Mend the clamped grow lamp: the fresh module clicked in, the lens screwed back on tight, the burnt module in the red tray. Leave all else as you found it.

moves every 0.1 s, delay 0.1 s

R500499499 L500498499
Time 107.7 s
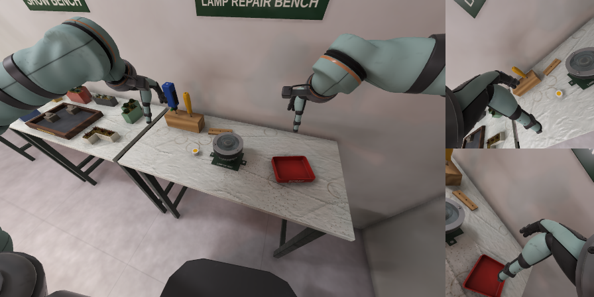C548 R548568341500600500517500599081t513490603i518589604m503590605e603514271 L448561344500600500484500401081t513510603i518411604m503410605e382540287 E510540

B501504498
B504514493
R499498499 L499499499 B509527487
B513538481
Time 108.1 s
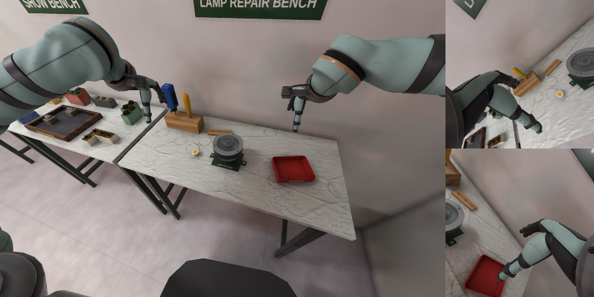C548 R547568341499600500517500599081t513490603i518589604m503590605e601514272 L448561345499600500484500401081t513510603i518411604m503410605e380540287 E510540

B516548477
B518554474
B519556473
B519554474
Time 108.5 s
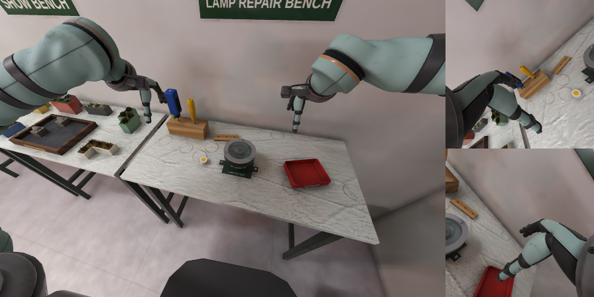C548 R548568341500600500517500599081t513490603i518589604m503590605e605514271 L448562344500600500484500401081t513510603i518411604m503410605e384540284 E510540

B517550476
B514542479
B511532484
B507519491
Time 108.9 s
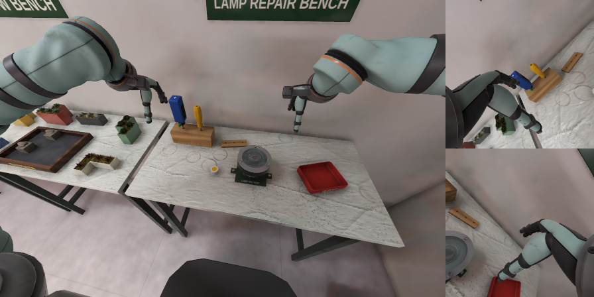C549 R548568340500600500517500599081t513490603i518589604m503590605e605514270 L449562344500600500484500401081t513510603i518411604m503410605e383540286 E510540

hold
hold
hold
hold
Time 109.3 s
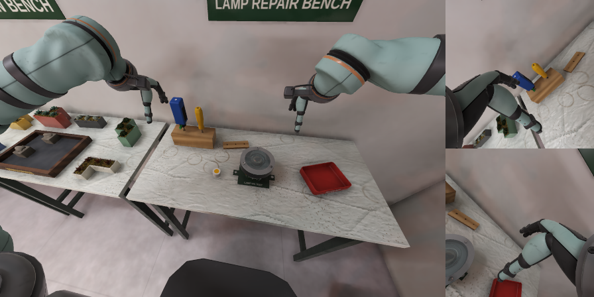C548 R548568340500600500517500599081t513490603i518589604m503590605e602514271 L449561344500600500483500401081t513510603i518411604m503410605e381540288 E510540

hold
hold
hold
hold
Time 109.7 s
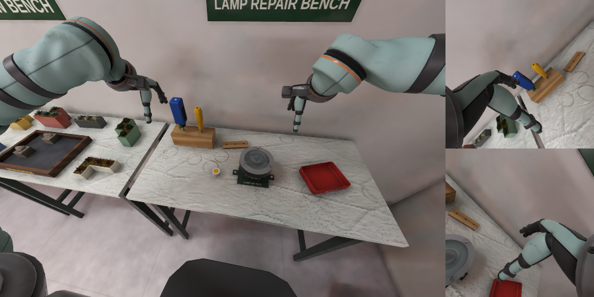C548 R548568340500600500517500599081t513490603i518589604m503590605e603514271 L448562344500600500484500401081t513510603i518411604m503410605e382540287 E510540

hold
R503502495500498500500 L502499504500501500500t500497501i500503501m500504500
R503507492500495500500 L501500513500503500500t500491501i500509501m500509500
R506513486500491500500 L502502526500506500500t500488501i500511501m500512500
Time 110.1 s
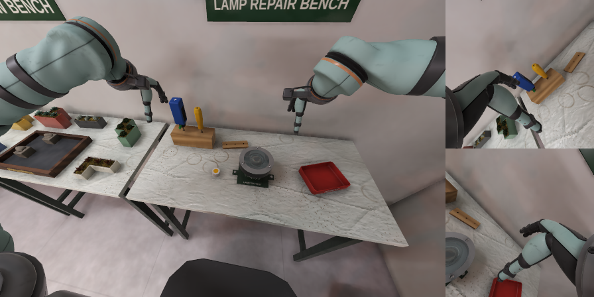C548 R548569339500600500513500599081t513490603i518589604m503590605e604515270 L448562347500600499481500402080t513507604i518415605m504414605e383541289 E510540

R508519480500487500500 L504503537500508500500t500494502i500505501m500503500
R510524476500484500500 L505504544501510500500t501477501i500515501m500508500
R512526473500483500500 L505504546501511500500t500498500i500502500m500503500
R512527472500482501500 L504504544501510500500t500486500i500509500m500506500
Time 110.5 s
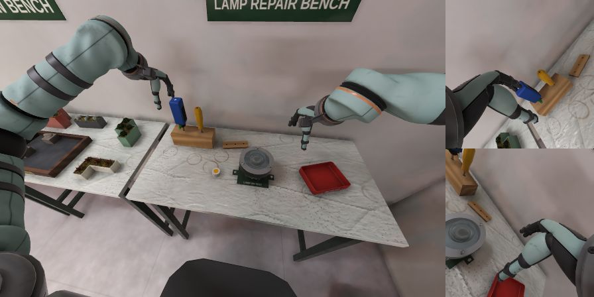C548 R552578331501600500493500600081t513490603i518589604m503590605e611519264 L450564363500600499469499405055t513492606i518427607m504422605e389546295 E510540

R511527472499482501500 L504504540502509500500t499511498i500493499m500499500
R510525474499484500500 L503502529502507501500t500502499i500499499m500502500
R509521478500486500500 L501501517501504501500t500508499i500495499m500499500
R506515484500490500500 L500500507501502500500m500499500
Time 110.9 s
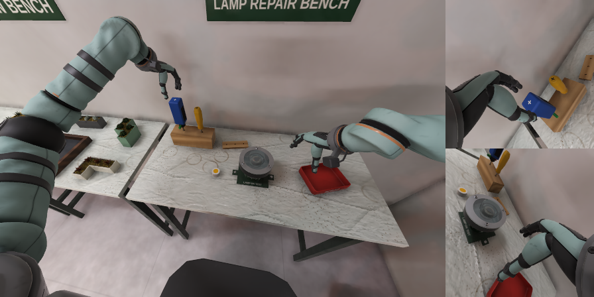C548 R556590319500600500468500595081t513490603i518589604m503590605e620525254 L451565379500600499458499409057t513495605i518425606m504425605e400550303 E510540

R503509490500494500500 L500499501i500498500
R501503494
R500500498499499500500
hold
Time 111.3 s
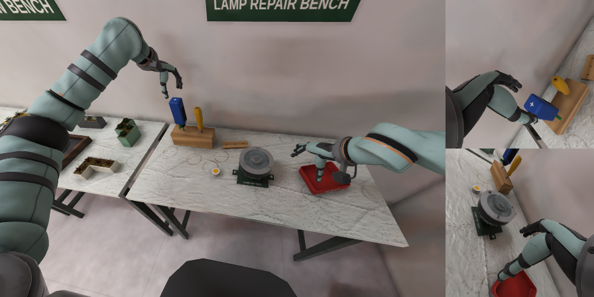C548 R558594316500600500460500592081t513490603i518589604m503590605e623528250 L451566380500600500457500410062t513498605i518423606m504423605e401551305 E510540

R500498499500500500500
hold
hold
L499497498
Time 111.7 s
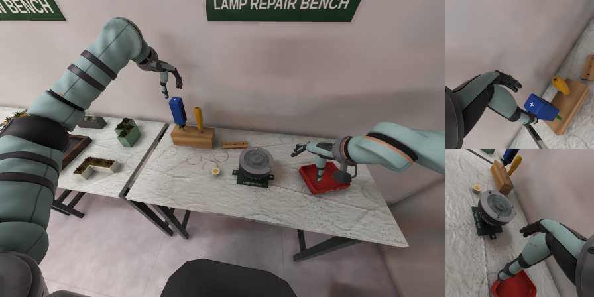C548 R558594316500600500460500592081t513490603i518589604m503590605e623528250 L451566380500600500457500410062t513498605i518423606m504423605e401551304 E510540

R500498498 L499496497
hold
hold
hold
E489500
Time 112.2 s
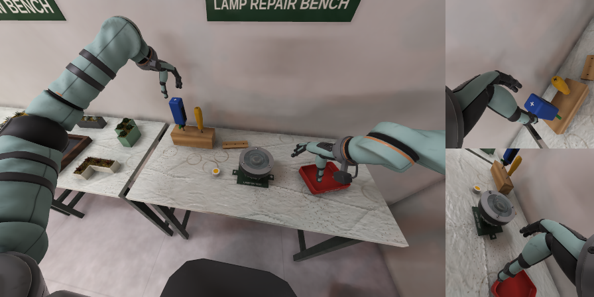C548 R558594316500600500460500592081t513490603i518589604m503590605e623527250 L451565380500600500457500410062t513498605i518423606m504423605e401551304 E510540

R499498499 E467499
E447498
E445498
E462499
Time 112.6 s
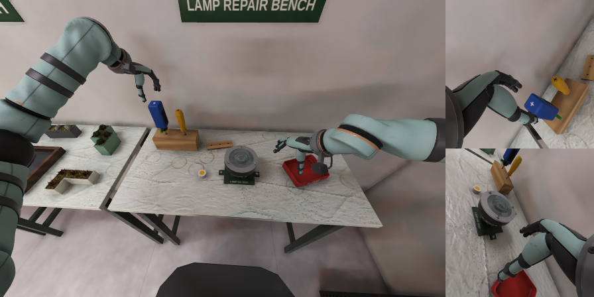C548 R544594323500600500447500585081t513490603i518589604m503590605e618527268 L429565371500600500470500405062t513498605i518423606m504423605e391551290 E501540

hold
hold
hold
hold
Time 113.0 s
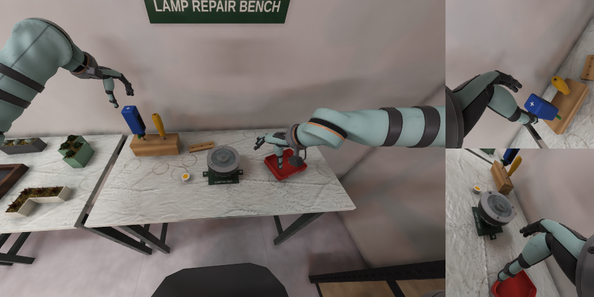C548 R535594327500600500439500579081t513490603i518589604m503590605e614528279 L416565364500600500480500402062t513498605i518423606m504423605e385551279 E496540

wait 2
L500499499500498500500
R501499499 L500501500500495500500
L499503500500490500500
R500499499 L498506500500487500500
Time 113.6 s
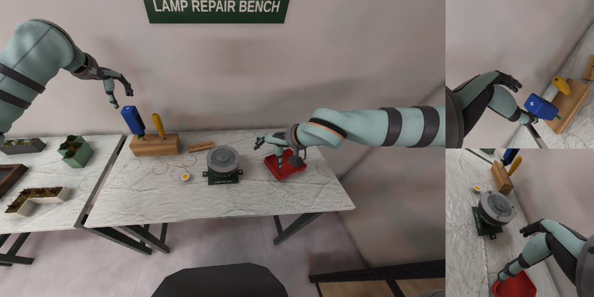C548 R535594327500600500439500579081t513490603i518589604m503590605e614528279 L416566365500600500485500401062t513498605i518423606m504423605e385551279 E496540

L498512500501486500500
L499519500500488500500
L499528500500493500500
L500533500
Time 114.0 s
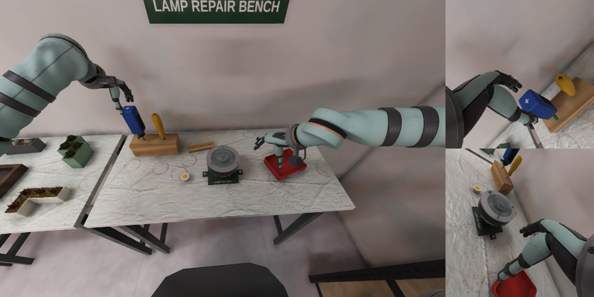C548 R535594327500600500439500579081t513490603i518589604m503590605e614528279 L415573365500600500504500400062t513498605i518423606m504423605e385552278 E496540

L500527499500499500500
L500517498
L500507498
hold
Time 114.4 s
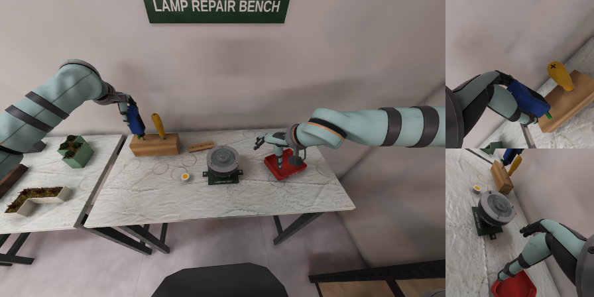C548 R535594327500600500439500579081t513490603i518589604m503590605e614528279 L415585365500600500506500400062t513498605i518423606m504423605e385559277 E496540

hold
Lt500499500i500502500m500503500
Lt500497500i500504500m500505500
Lm500505500
Lt500497500i500504500m500505500
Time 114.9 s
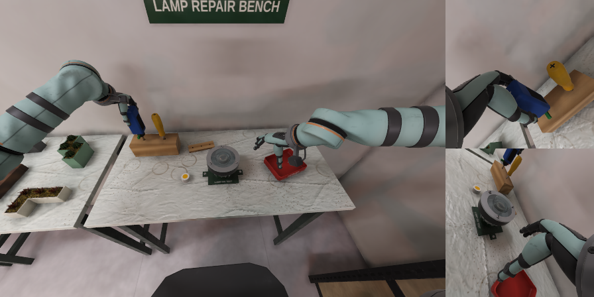C548 R535594327500600500439500579081t513490603i518589604m503590605e614528279 L415585365500600500506500400057t513496605i518426606m504427605e384559277 E496540

Lt500497500i500504500m500505500
Li500504500m500505500
Lt500497500i500504500m500505500
Lt500497500i500505500m500505500
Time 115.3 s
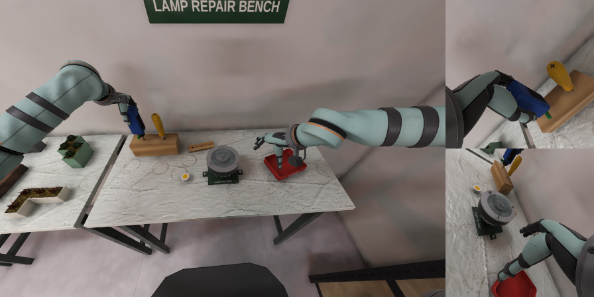C548 R535594327500600500439500579081t513490603i518589604m503590605e614528279 L415585365500600500506500400049t513493605i518431606m504433605e384559277 E496540

Lm500505500
Lt500497500i500505500m500500499
Lt500496500i500505500m500499500
Li500506500
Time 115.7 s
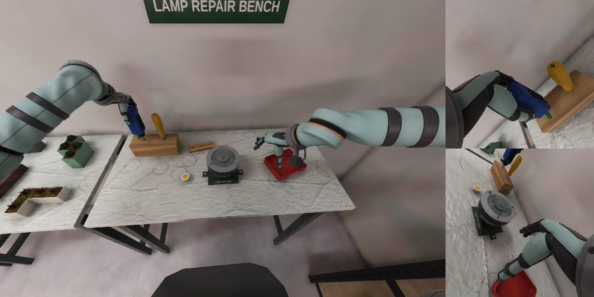C548 R535594327500600500439500579081t513490603i518589604m503590605e614528279 L415585365500600500506500400042t513490605i518436606m504435605e384559277 E496540

Lt500496500i500501500
Lt500495499i500505499m500502499
Lt501482497i500512497m500506498
Lt502472492i499520494m500510497
Lt503469490i499522493m500510497
Lt503468490i499524493m500511498
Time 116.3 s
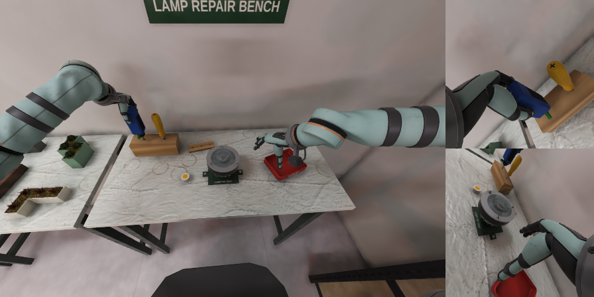C548 R535594327500600500439500579081t513490603i518589604m503590605e614528279 L415585365500600500506500400037t513487604i518438605m504437604e384559277 E496540

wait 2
Lt503468490
L500497499
L500491499
L501481499
L501467498
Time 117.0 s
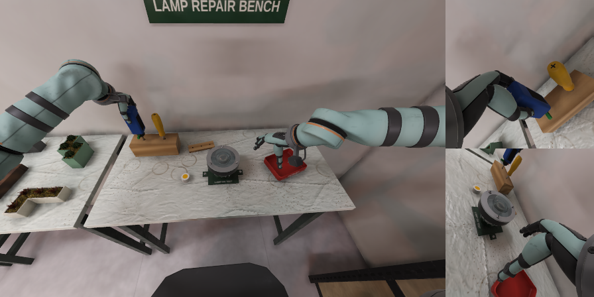C548 R535594327500600500439500579081t513490603i518589604m503590605e614528279 L415583365500600500506500400036t513487605i517438605m503438605e385557277 E496540

L501455498
L501449499
L501448499
L500447499
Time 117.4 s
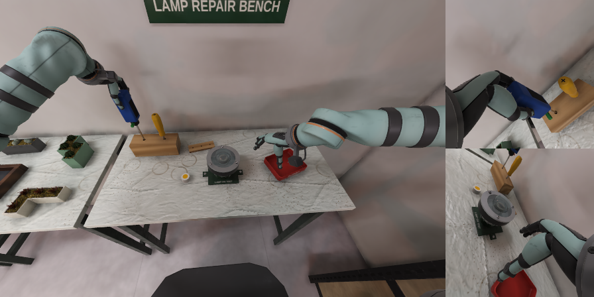C548 R535594327500600500439500579081t513490603i518589604m503590605e614528279 L415564365500600500506500400036t513487605i518438605m503438605e387546280 E496540

L502446498
L510450493
L520456488500501500500
L532469482501502500500
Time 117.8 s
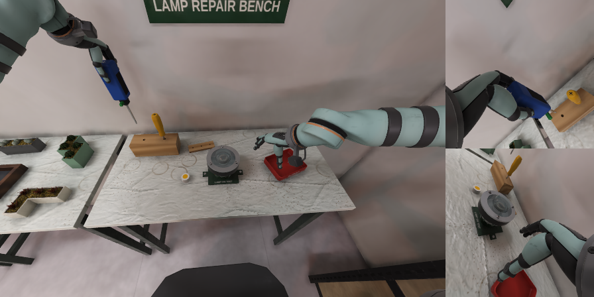C548 R535594327500600500439500579081t513490603i518589604m503590605e614528279 L417545364500600500506500400036t513487605i518438606m503438605e390537282 E496540

L542483477501502501500
L545495476500502500500
L546502476499502500500
L546507475499502500500e509501507
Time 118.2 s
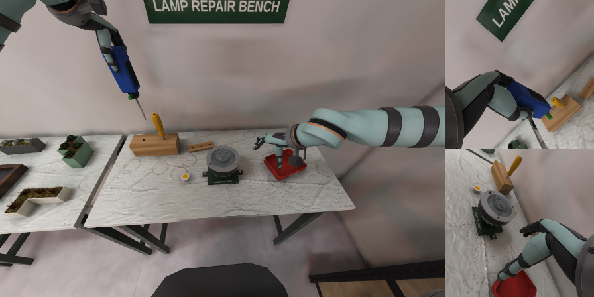C548 R535594327500600500439500579081t513490603i518589604m503590605e614528279 L433537356500600501503501400036t513487605i518438606m503438605e393531283 E496540

L546509475500503499500
L545511476500503499500
L545512475
L545512475499502499500
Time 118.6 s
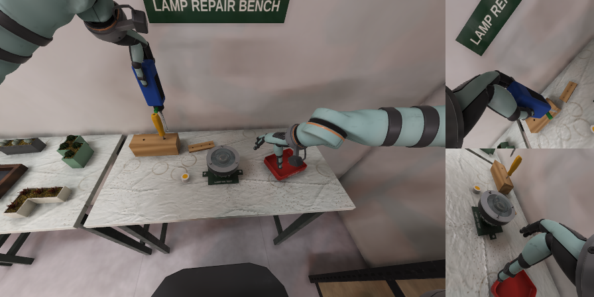C548 R535594327500600500439500579081t513490603i518589604m503590605e614528279 L453541345500600500499500400036t513487605i518438606m503438605e397530286 E496540

L545512476499503499500
L544512476500503500500
L543512476500502500500e526499513
L538514479500502499500e524503512
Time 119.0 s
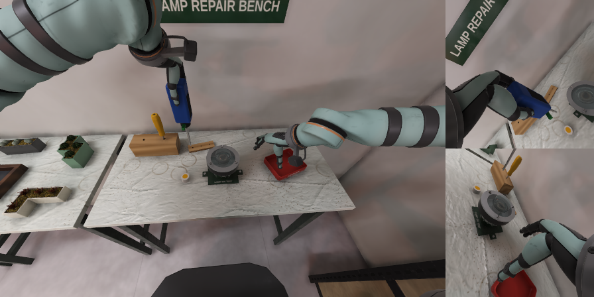C548 R535594327500600500439500579081t513490603i518589604m503590605e613528279 L476549334499600500495500400036t513487605i518438606m503438605e408527292 E496540

L531515483
L520515487
L510512492
L503506496
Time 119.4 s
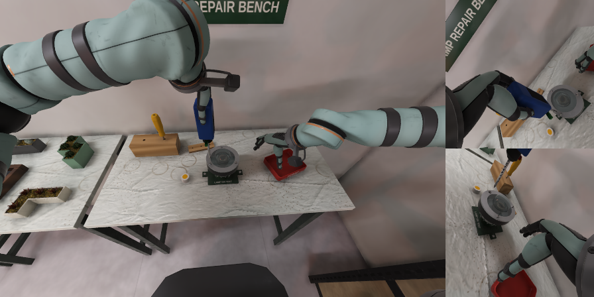C548 R535594327500600500439500579081t513490603i518589604m503590605e613528279 L487555328500600500494500400036t513487605i518438606m503438605e413528295 E496540

hold
hold
hold
hold
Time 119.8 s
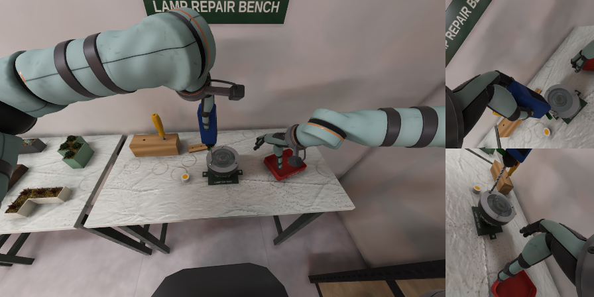C548 R535594327500600500439500579081t513490603i518589604m503590605e613528279 L489558328500600500494500400036t513487605i518438606m503438605e414529295 E496540

hold
hold
hold
hold
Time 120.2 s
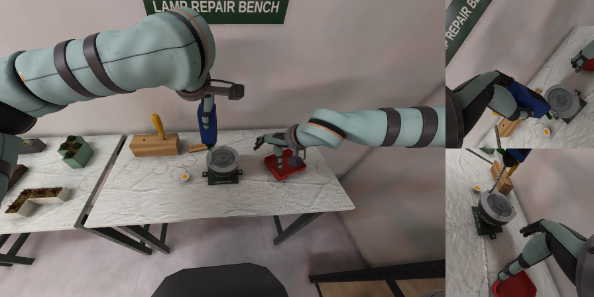C548 R535594327500600500439500579081t513490603i518589604m503590605e613528279 L489558328500600500494500400036t513487605i518438606m503438605e414529295 E496540

L496498499
L494499499
L495499499
L498499499
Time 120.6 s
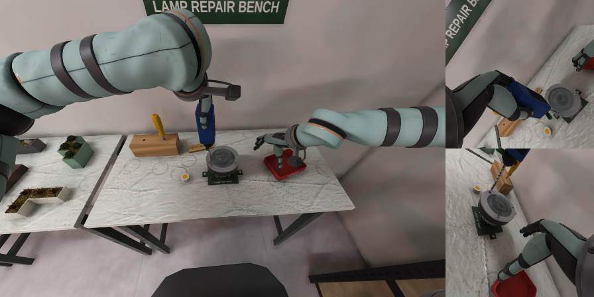C548 R535594327500600500439500579081t513490603i518589604m503590605e613528279 L487558328500600500494500400036t513487605i518438606m503438605e413529295 E496540

L499500499m500511496
L499501498
L499501498
L499502498
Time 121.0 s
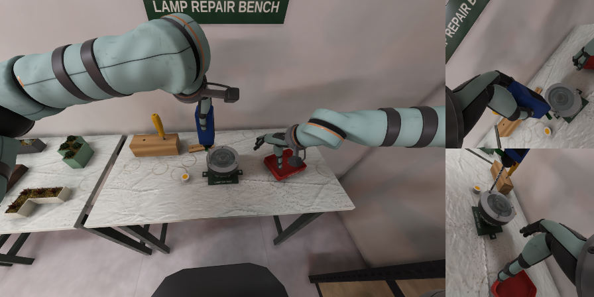C548 R535594327500600500439500579081t513490603i518589604m503590605e613528279 L487559328500600500494500400036t513487605i517438605m503438605e412530295 E496540

L499504498
L499506499
hold
hold
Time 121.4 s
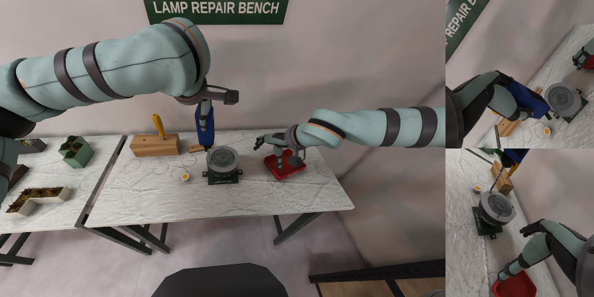C548 R535594328500600500439500579081t513490603i518589604m503590605e613528280 L487560328501600501494501400036t512487604i517439605m503438604e412531296 E496540

hold
hold
hold
hold
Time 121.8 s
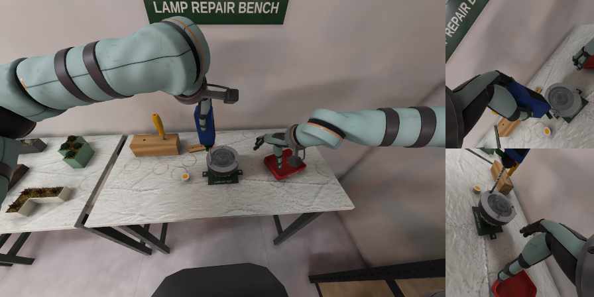C548 R535595328500600500439500579081t513490603i518589604m503590605e613528280 L487560328501600500494500400036t512487604i517439605m503439604e412531295 E496540

L500505499
hold
L499505499
hold
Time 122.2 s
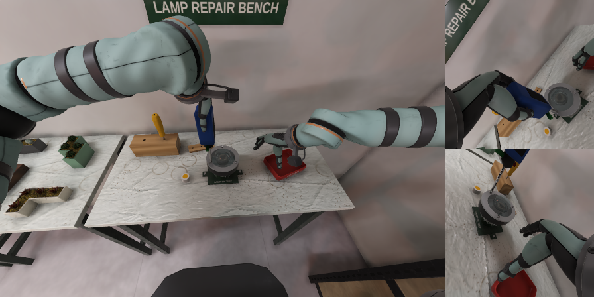C548 R535594328500600500439500579081t513490603i518589604m503590605e613528280 L487559328501600500494500400036t512487604i517439605m503439604e412531296 E496540

hold
L499505499
hold
hold
